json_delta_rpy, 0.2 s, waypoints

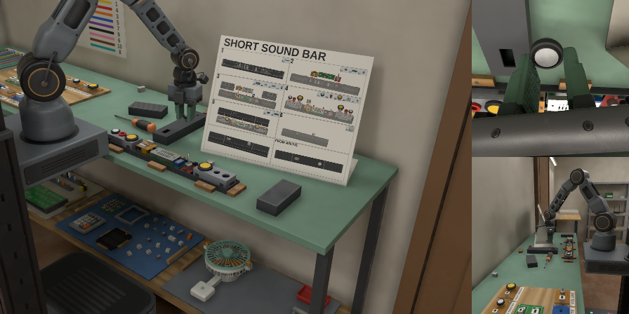R 425 -184 92, 0 0 -100, 27 -96 0, 26. Base. Camera -635 -1152 695, 72 52 -46, 60 -80 4

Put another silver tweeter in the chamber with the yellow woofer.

{"arm": {"position": {"x": -27.6, "y": -50.2, "z": 1.3}, "rotation": {"roll": 0.0, "pitch": 0.1, "yaw": 0.0}, "grip": 0.00}, "base": {"forward": 0.1, "left": 0.0, "turn_left": 0.0}}
